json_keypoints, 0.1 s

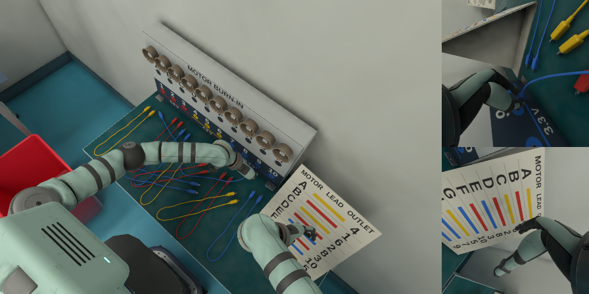R 459 -298 285, -10 -56 -82, 98 -18 0, 81, tips 13 -10 103, 18 89 104, 3 90 105. L 640 -38 66, 57 -3 -82, 5 100 0, 1, tips 12 -30 104, 14 -49 105, 5 -38 53. Base. Camera 227 -186 1075, 36 27 -89, 66 -75 4
{"right": {"points": [471.1, -230.4, 383.4, 409.5, -288.7, 284.7, 508.4, -307.0, 285.0], "thumb": [12.6, -10.4, 103.3], "index": [17.8, 89.0, 104.3], "middle": [3.4, 89.6, 105.3]}, "left": {"points": [572.0, -34.7, 164.7, 640.6, -27.2, 65.9, 639.5, -48.2, 65.9], "thumb": [11.7, -29.6, 103.9], "index": [13.9, -48.8, 105.4], "middle": [5.0, -37.5, 53.1]}, "base": [0.0, 0.0, 0.000]}

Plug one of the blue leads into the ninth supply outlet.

{"right": {"points": [471.9, -230.2, 382.9, 410.1, -288.6, 284.4, 509.1, -306.9, 284.6], "thumb": [12.6, -10.3, 103.3]}, "left": {"points": [573.6, -35.7, 164.5, 641.4, -28.3, 65.2, 640.6, -48.4, 65.2], "thumb": [15.6, -50.1, 95.9], "index": [17.3, -27.6, 95.4], "middle": [5.0, -37.6, 53.1]}, "base": [0.1, 0.0, 0.000]}
